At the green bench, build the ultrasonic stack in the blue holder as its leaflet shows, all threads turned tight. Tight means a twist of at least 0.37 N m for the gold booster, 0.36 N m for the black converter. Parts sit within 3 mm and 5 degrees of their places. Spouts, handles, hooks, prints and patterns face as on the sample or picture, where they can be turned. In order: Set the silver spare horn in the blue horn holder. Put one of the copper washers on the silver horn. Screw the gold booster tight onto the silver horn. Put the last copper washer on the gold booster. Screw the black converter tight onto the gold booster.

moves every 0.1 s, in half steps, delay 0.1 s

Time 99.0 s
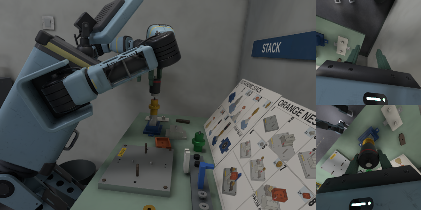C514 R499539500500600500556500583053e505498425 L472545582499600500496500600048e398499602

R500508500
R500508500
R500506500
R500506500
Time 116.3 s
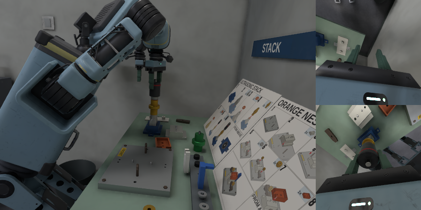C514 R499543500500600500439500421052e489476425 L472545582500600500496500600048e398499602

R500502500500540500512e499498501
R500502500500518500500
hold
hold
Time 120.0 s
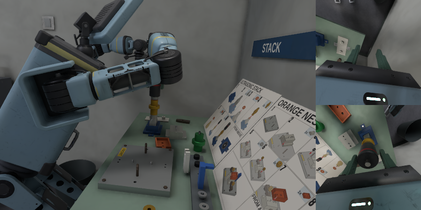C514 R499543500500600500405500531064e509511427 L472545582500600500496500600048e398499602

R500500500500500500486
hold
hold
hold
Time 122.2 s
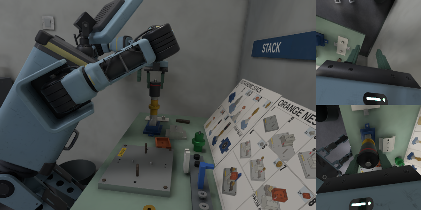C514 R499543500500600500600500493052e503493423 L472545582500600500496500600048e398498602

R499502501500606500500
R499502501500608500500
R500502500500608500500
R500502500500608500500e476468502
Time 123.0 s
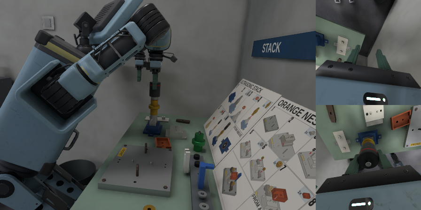C514 R499543500500600500486500401052e494480424 L472545582500600500496500600048e398498602

R500504500500608500500
R500504500500602500500
R500504500500574500500e485486505
R500504500500540500512e501502501
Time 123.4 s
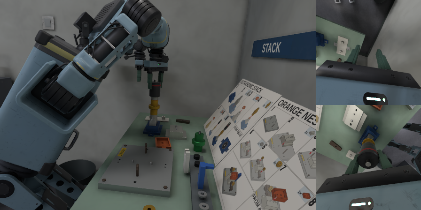C514 R499543500500600500421500439052e487473425 L471545582500600500496500600048e398498602

R500504500500516500500
R500502500
hold
R500498500500500500500
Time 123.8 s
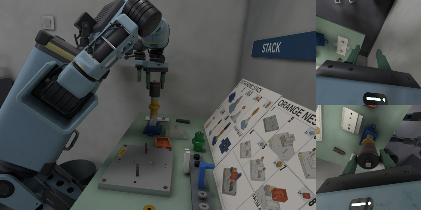C514 R499543500500600500414500449064e487473425 L472545582499600500496500600048e398499602

hold
R500500500
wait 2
R499500501500454500500e545542490
R499500501500406500500e572572485
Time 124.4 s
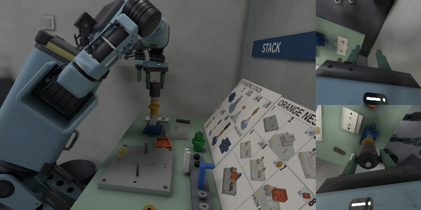C514 R499543500500600500414500449064e487473425 L472545582500600500496500600048e398499602

R504500498500392500500
R501500499500392500500
R499500501500392500500
R500500500500390500500
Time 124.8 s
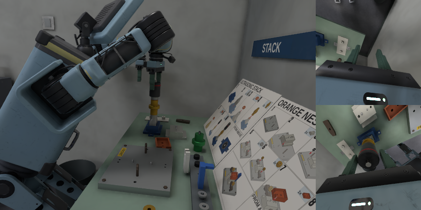C514 R499543500499600500473500404064e498486423 L472545582499600500496500600048e398498602

R501500499500390500500
R500500500501390499500
R499500501501390499500
R499500501499392499500
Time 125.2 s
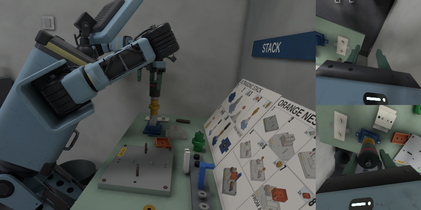C514 R499543500499600500544500410064e503493423 L472545582500600500496500600048e398498602

R500500500499392499500e510522504
R500500500500390500500
R500500500500390500500
R500500500499390499500
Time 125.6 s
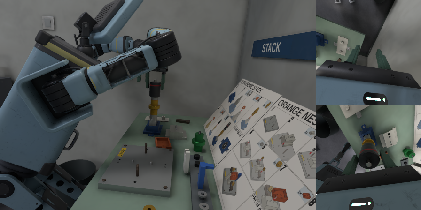C514 R499543500500600500599500483064e506499424 L472545582499600500496500600048e398499602

R500500500499390499500e506516505
R500502500500392500500
R500500500500392500500
R500502500500390500500
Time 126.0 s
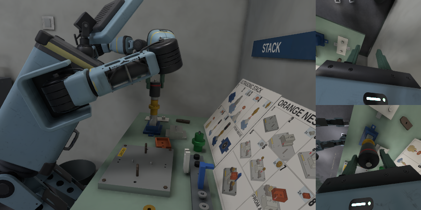C514 R499543500500600500579500562064e507503425 L472545582500600500496500600048e398498602

R500500500499390499500
R500500500499390499500
R500500500499390499500e503514506
R500500500500390500500
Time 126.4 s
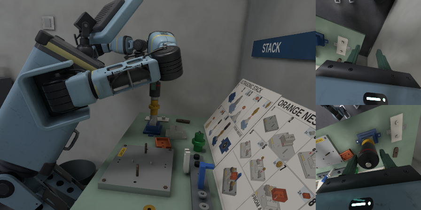C514 R499543500500600500507500600064e509509426 L472545582500600500496500600048e398498602

R500500500500392500500
R500500500499392499500
R500500500499392499500e499496501
R500500500499400499500e497486497
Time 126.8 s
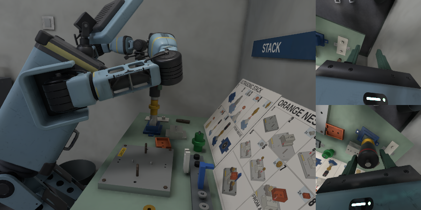C514 R499543500500600501439500579064e510512428 L472545582499600500496500600048e398498602

R500500500500436500500
R500500500500476500500
hold
R500500500500500500486
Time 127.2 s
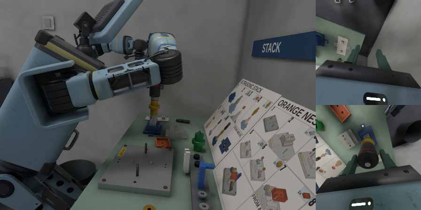C514 R499543500500600500405500530064e510511427 L472545582500600500496500600048e398498602

hold
hold
hold
hold
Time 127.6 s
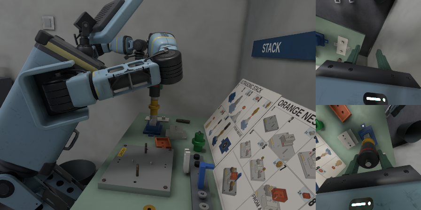C514 R499543500500600500405500530053e510511427 L472545582499600500496500600048e398498602

hold
R500500500500546500500e491464489
R500500500500592500500
R499500499500606500500
R497500500500606500500e491474495
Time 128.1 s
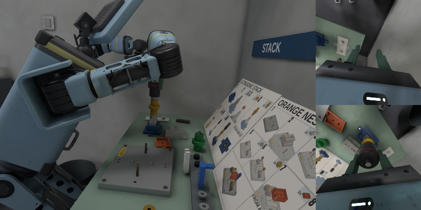C514 R499543500500600500427500568053e508506426 L471545582500600500496500600048e398499602

R499500501501608501500
R500500500501608501500
R499500501501608501500
R499500501501608501500e490474493
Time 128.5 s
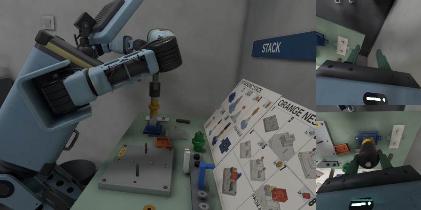C514 R499543500501600500500500600053e507501425 L472545582500600500496500600048e398499602

R499500501501606501500
R499500501501604501500
R499502501501604501500
R500502500500606500500
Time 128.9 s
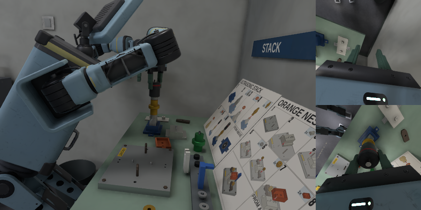C514 R499543500500600500572500569053e504496424 L472545582500600500496500600048e398498602

R500502500500606500500
R500502500500608500500
R500502500500608500500
R499502501500608500500
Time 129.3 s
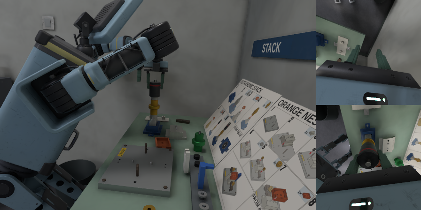C514 R499543500500600500600500495053e502491423 L472545582499600500496500600048e398498602

R499502501500606500500e480470501
R499502501500606500500
R499502501500608500500
R499502501500608500500
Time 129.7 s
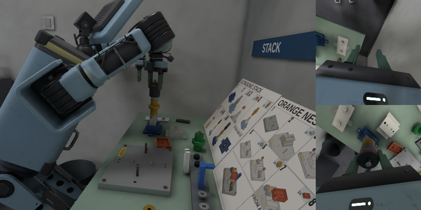C514 R499543500500600500564500423053e498485423 L472545582500600500496500600048e398498602

R501502501500608500500e472468504
R501502501500608500500
R500502500500606500500
R500502500500606500500
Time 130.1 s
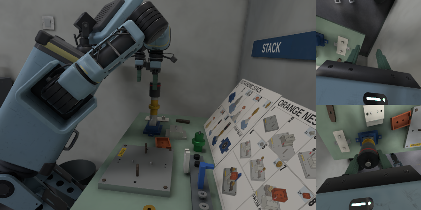C514 R499543500500600500488500401053e492479424 L471545582499600500496500600048e398499602

R500502500500606500500
R500502500500602500500
R500502500500576500500e487488505
R500502500500546500512e504504498
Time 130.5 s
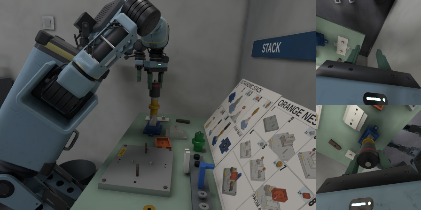C514 R499543500500600500422500437053e486473426 L471545582500600500496500600048e398499602

R500502500500522500500
hold
hold
hold
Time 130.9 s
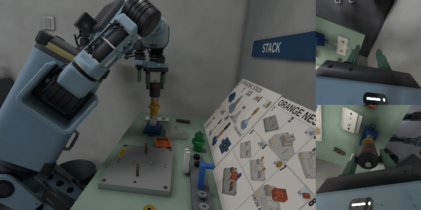C514 R499544500500600500414500450065e486473426 L472545582499600500496500600048e398499602

hold
R500500500500452500500e546542489
R500500500500406500500e574572482
R504502498500394500500
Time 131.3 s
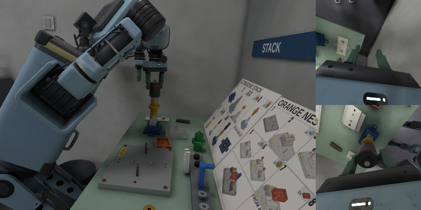C514 R499543500500600500429500430065e490477425 L471545582500600500496500600048e398499602

R501500499500392500500
R497498500500390500500
R499500501500390500500
R501502501499392499500
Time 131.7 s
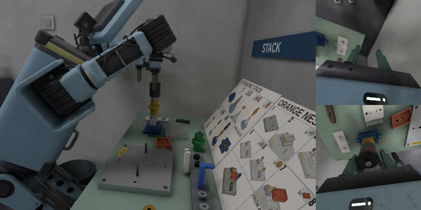C514 R499543500500600500504500400065e500487423 L471545582500600500496500600048e398498602

R500500500500390500500
R500500500500390500500
R500500500500392500500
R500500500500390500500e510520501
